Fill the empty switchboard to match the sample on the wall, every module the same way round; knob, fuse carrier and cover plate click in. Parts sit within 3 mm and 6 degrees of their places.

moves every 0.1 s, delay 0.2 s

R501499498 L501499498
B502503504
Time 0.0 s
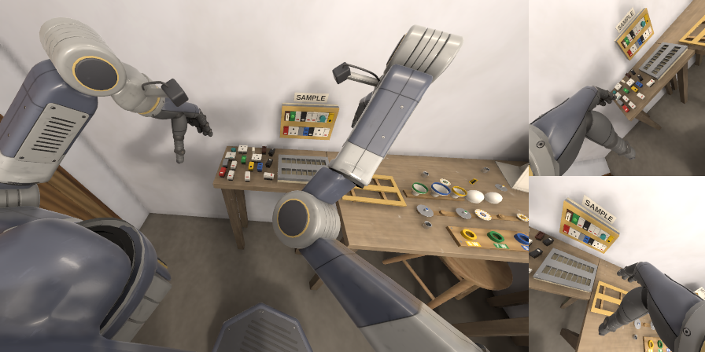C547 R565568354500600500535500594096t515488623i521606624m504606625r487607622l472604602e520568288 L457566342500600500465500406096t515512623i521394624m504394625r487393622l472396602e388558291 E520546

B506510514
R499500500 L499500500 B511519528
B516529542
B520537553
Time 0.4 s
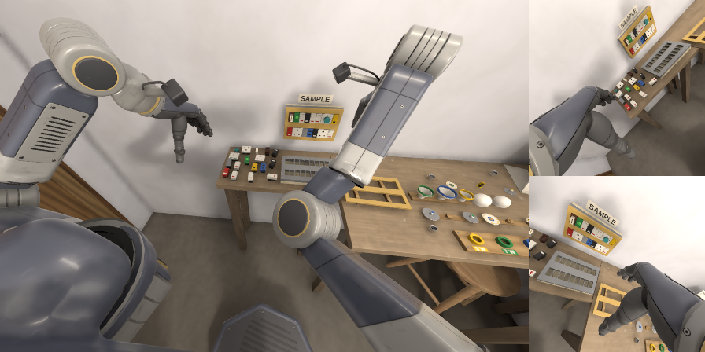C547 R564568355500600500535500594096t515488623i521606624m504606625r487607622l472604602e520568288 L457566342500600500465500406096t515512623i521394624m504394625r487393622l472396602e388558292 E520546

B523544562
B525548568
B526549571
B526549570
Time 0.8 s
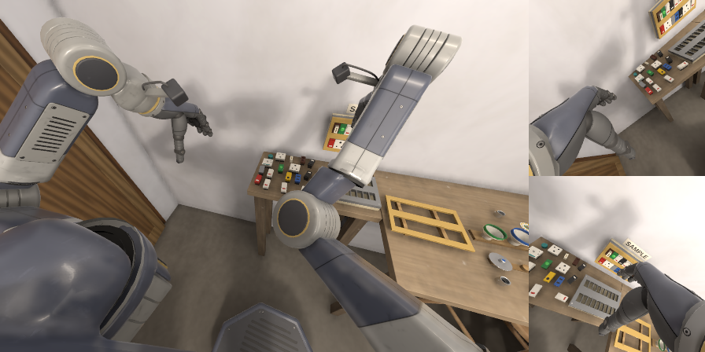C547 R564568354500600500535501594096t515488623i521606624m504606625r487607622l472604602e523568285 L457566342500600500465500406096t515512623i521394624m504394625r487393622l472396602e392558291 E520546

B525547568
B523544562
B520538554
B516530543
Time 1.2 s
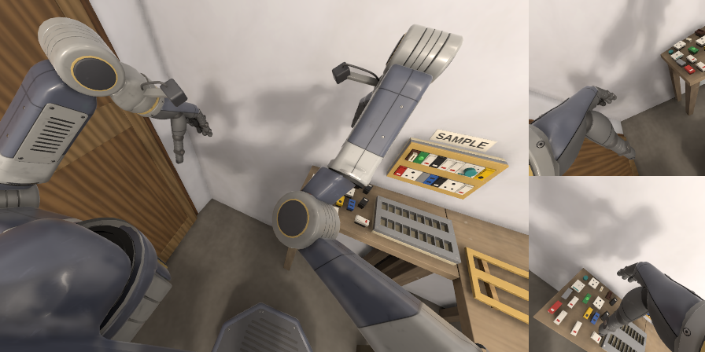C547 R565568354500600499535500594096t515488623i521606624m504606625r487607622l472604602e523568285 L457566341500600499465500406096t515512623i521394624m504394625r487393622l472396602e392558290 E520546

B511520531
B506511517
hold
hold
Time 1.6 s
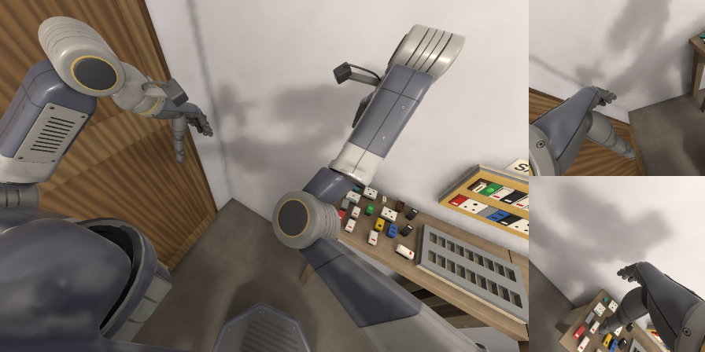C547 R565568354501600499535500594096t515488623i521606624m504606625r487607622l472604602e521568287 L458566341501600499465500406096t515512623i521394624m504394625r487393622l472396602e390558289 E520546

hold
hold
hold
hold
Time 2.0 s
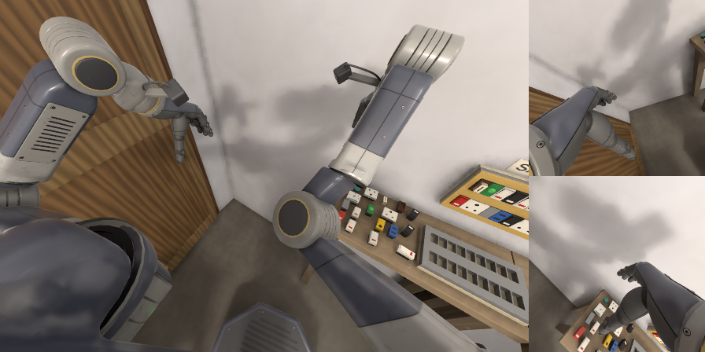C547 R565568354500600500535500594096t515488623i521606624m504606625r487607622l472604602e519568289 L457566341500600500465500406096t515512623i521394624m504394625r487393622l472396602e388558291 E520546

hold
hold
L501499498 E499500
E485499
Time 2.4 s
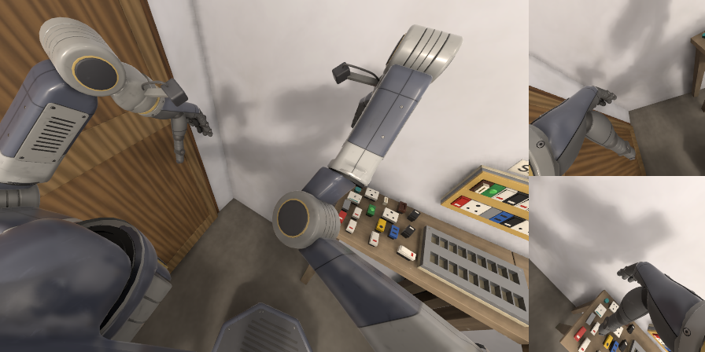C547 R565568354500600500535500594096t515488623i521606624m504606625r487607622l472604602e520568288 L457566341500600500465500406096t515512623i521394624m504394625r487393622l472396602e388558290 E520546

E458498
E425497
E394497
E374496
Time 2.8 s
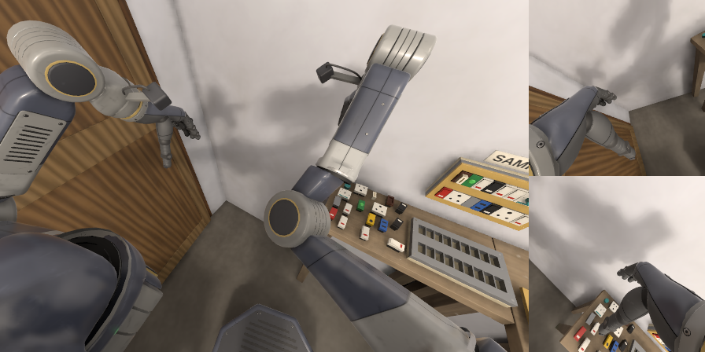C546 R552568360500600500525500597096t515488623i521606624m504606625r487607622l472604602e514569290 L446566336500600500475500403096t515512623i521394624m504394625r487393622l472396602e383558279 E515546

E367495
E375495
E396496
E428498
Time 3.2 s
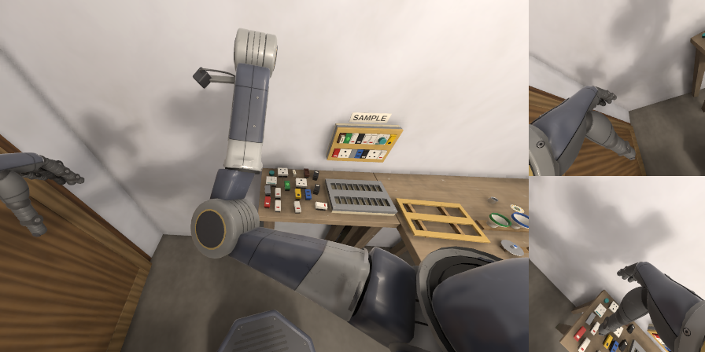C545 R478569367500600500472500596096t515488623i521606624m504606625r487607622l472604602e481569287 L399567293500600500528500404096t515512623i521394624m504394625r487393622l472396602e375559211 E484545

hold
hold
hold
hold
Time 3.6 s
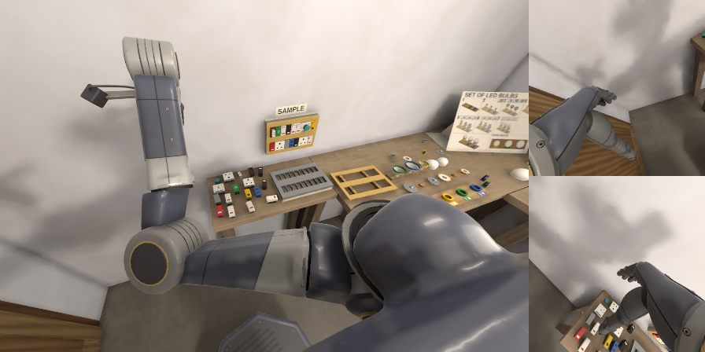C545 R437569354500600500444500583096t515488623i521606624m504606625r487607622l472604602e465569279 L385567259500600500556500417096t515512623i521394624m504394625r487393622l472396602e386559173 E466545

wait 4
Ri501500500r500492501l500499501
Ri502500500m501500500r500462496l502480507
Rm502500500r502437471l505448498
Ri502500500m502500500r502445450l507437472
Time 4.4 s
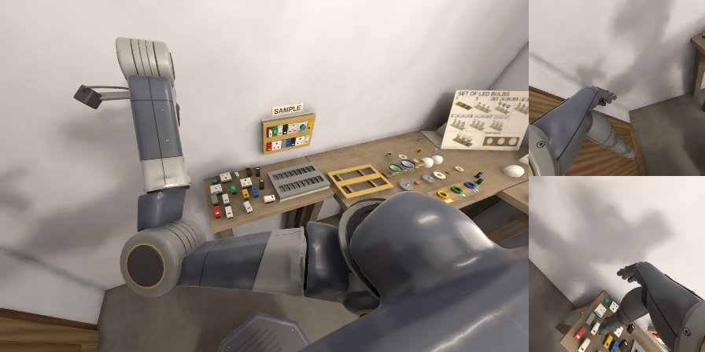C545 R436569353500600500443500582096t515488623i522605624m504606625r487602622l472603603e464569278 L385567257500600500557500418096t515512623i521394624m504394625r487393622l472396602e387559172 E465545

Rr502472451l505457452
Rr501494471l503484462
Rl500499483
Rr500501497l500501495
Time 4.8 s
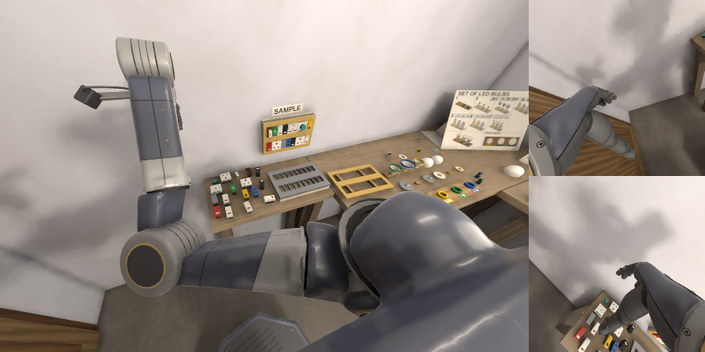C545 R436569353500600500443500582096t515488623i524605624m506606625r489540572l479538571e464569278 L385567257500600500557500418096t515512623i521394624m504394625r487393622l472396602e387559172 E465545

R503504500500497500500t500508501i500489501m500492500r500501498l500501496
R506511501501492500500t500512501i500485501m500488500
R511521502501487499500t500512501i500486500m500488500
R515530502501481499500t500512500i500489500m500488500
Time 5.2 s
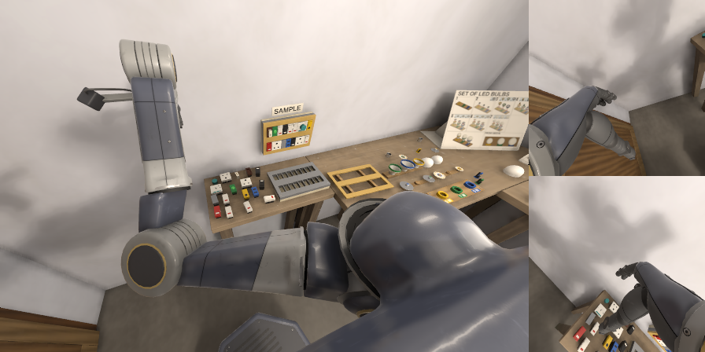C545 R436570353501600500440500580094t515492624i524599626m506602625r490541566l478539560e464570278 L385567257500600500557500418096t515512623i521394624m504394625r487393622l472396602e387559172 E465545

R518536503501476499500t500513500i500488500m500488500
R519538503502474499500t500513500i500487500m500488500
R519540503502474499500t500512500i500488500m500488500e507520509
R520540503502474499500t500511500i500489500m500488500e508519510
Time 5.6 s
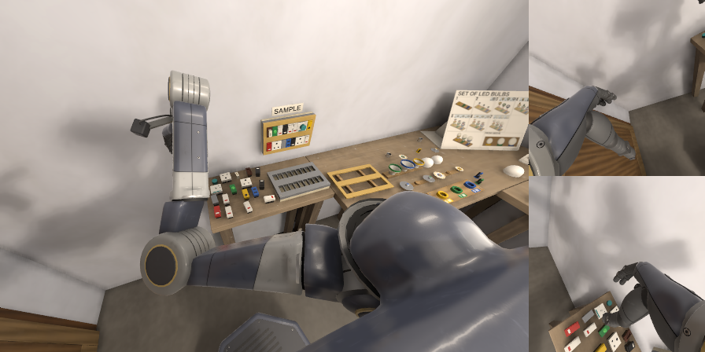C545 R442584354502600502419500558062t515508624i524583626m506587625r490541566l478539560e466578280 L385567257500600500557500418096t515512623i521394624m504394625r487393622l472396602e387559172 E465545

R520540503502474499500t500510500i500495500m500488500e510520513
R520540504503473499500t500508500i500495500m500495500e511520515
R520541504503473500500t500502500m500495500
R520540503502474500500t500503500i500498500
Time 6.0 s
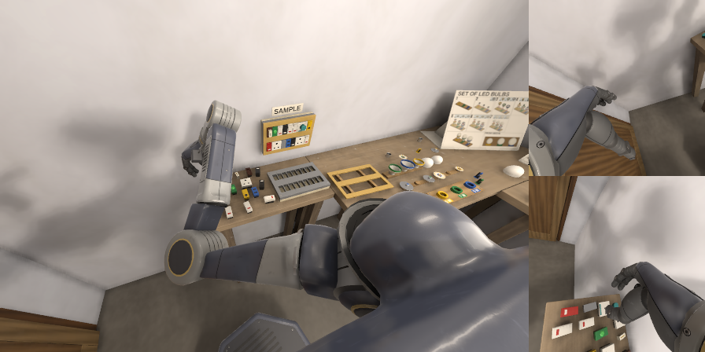C545 R451603356502600507402500521036t515521624i524571625m506572625r490541566l478539560e470587284 L385567257500600500557500418096t515512623i521394624m504394625r487393622l472396602e387559172 E465545

R519538503502476500500t500505499i500497499m500495499
R517535503502478501500t500502500i499500500m500499500
R514530502502482501500i500501500e512512510
R510525501501488500500i500501500
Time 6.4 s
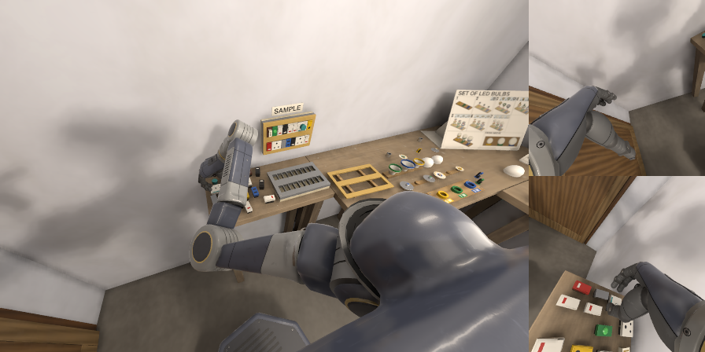C545 R458620358498599510402500483027t515525624i524568625m506568625r490541566l478539560e476596291 L385567257500600500557500418096t515512623i521394624m504394625r487393622l472396602e387559172 E465545

R506520501500493500500
R503514500500497500500
R501508500
hold
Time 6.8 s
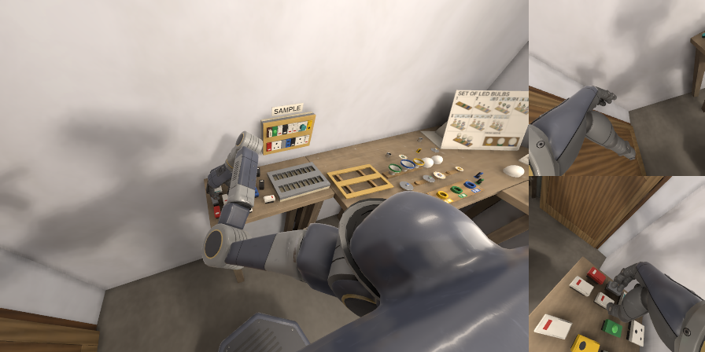C545 R462631358496599511406500466029t515525624i524569625m506568625r490541566l478539560e481602294 L384567257500600500557500418096t515512623i521394624m504394625r487393622l472396602e387559171 E465545

hold
hold
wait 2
R502498500
hold
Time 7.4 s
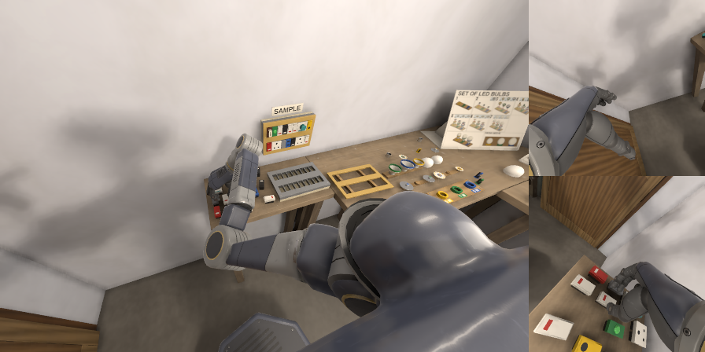C545 R462632358496599511406500466029t515525624i524568625m506568625r490541566l478539560e481603294 L384567257500600500557500418096t515512623i521394624m504394625r487393622l472396602e387559171 E465545

hold
R502500499
hold
hold
R502500502500501500500
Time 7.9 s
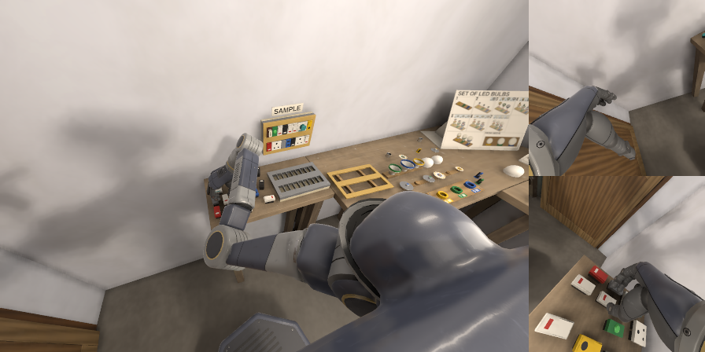C545 R462632358496599511406500466029t515525624i524568625m506568625r490541566l478539560e481603294 L384567257500600500557500418096t515512623i521394624m504394625r487393622l472396602e387559171 E465545

R504502503
R504505503500501500500
R502508502
R501510500
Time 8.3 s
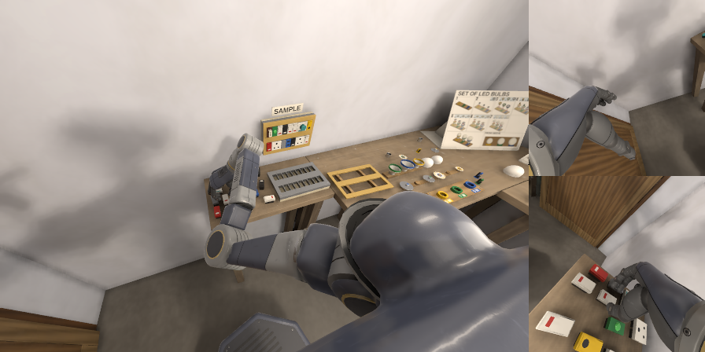C545 R463633359496599511405500467029t515525624i524568625m506568625r490541566l478539560e481603294 L384567257500600500557500418096t515512623i521394624m504394625r487393622l472396602e387559172 E465545

R501511499
R501509499
R502505500
R501502500
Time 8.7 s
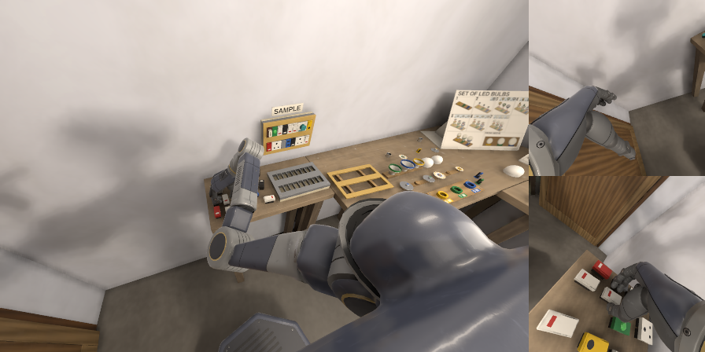C545 R463637359496599511405500468029t515525624i524568625m506568625r490541566l478539560e483605294 L384567257500600500557500418096t515512623i521394624m504394625r487393622l472396602e387559171 E465545

hold
hold
hold
Rt500505500i500497500m500495500
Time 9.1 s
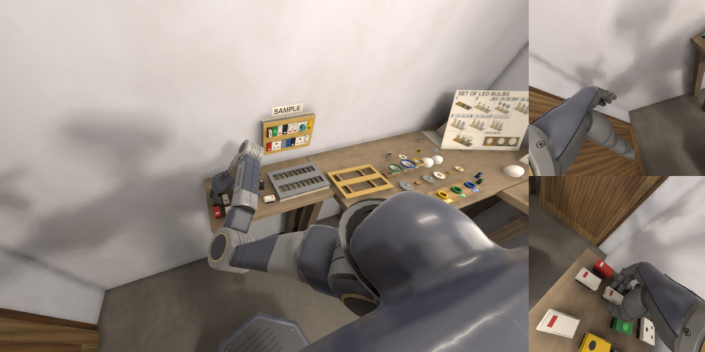C545 R463638360496599511405500468029t515525624i524568625m506568625r490541566l478539560e483605294 L384567257500600500557500418096t515512623i521394624m504394625r487393622l472396602e387559171 E465545

hold
Rt500505500i500496500m500495500
Rt500505500i500496500m500495500
Rt500499500m500499500
Rt500499500
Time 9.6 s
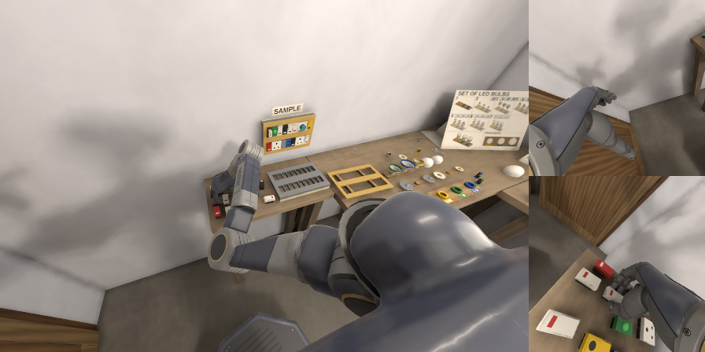C545 R463639359496599511405500468021t515529625i524565625m506564626r490541566l478539560e483605294 L384567257500600500557500418096t515512623i521394624m504394625r487393622l472396602e387559171 E465545

Rt500507498m500497498
Rt501515496i499497499m500494497r500500497l501500498
Rt502520494i499494498m500491496
Rr500500497l501501497
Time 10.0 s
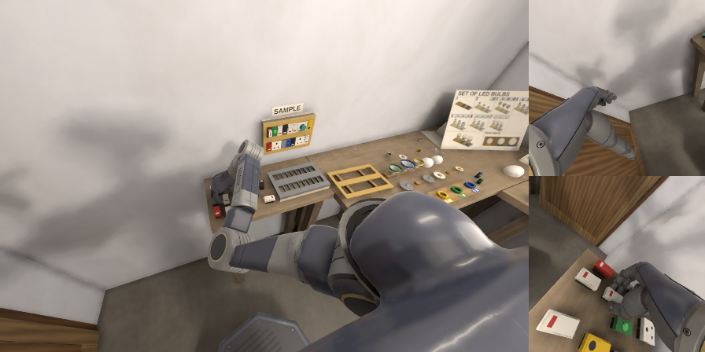C545 R463638359496599511405500468020t515528625i524563625m506563626r490541566l478539560e483605294 L384567257500600500557500418096t515512623i521394624m504394625r487393622l472396602e387559172 E465545

Rt501517495i499493498r500500497
Rt501516495l501500497
Rr500500497l500500498
hold
Rr500501497l500500498
R502496500
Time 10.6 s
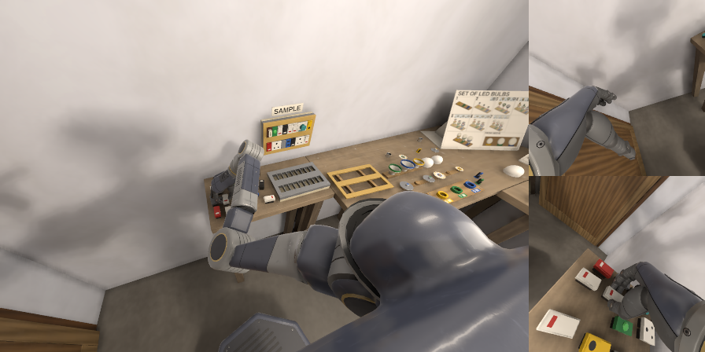C545 R463639359496599511405500468017t515531624i523564625m506563625r490540560l479540555e483605294 L384567257500600500557500418096t515512623i521394624m504394625r487393622l472396602e387559171 E465545

R502487500r500501497l500501498
R502479500e493490504
R503474501e492487506
R509473503r500501499l500501499e496488510
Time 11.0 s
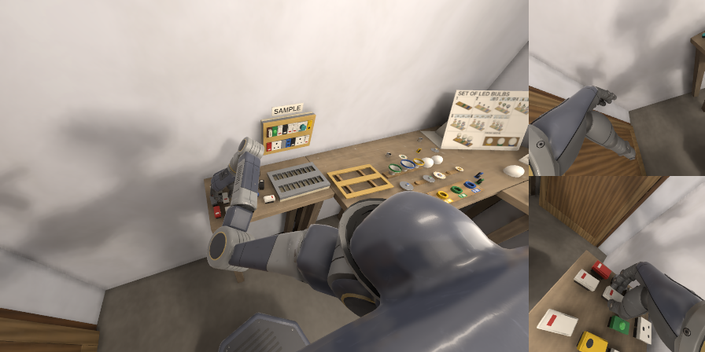C545 R463635360496599511405500468017t515531624i523564625m506563625r490541557l478540553e483604294 L384567257500600500557500418096t515512623i521394624m504394625r487393622l472396602e387559171 E465545

R523478511501500499500e498484516
R536486518502499498500e492469520
R544493521502499498500e491461524
R547497521502499498500e500467529
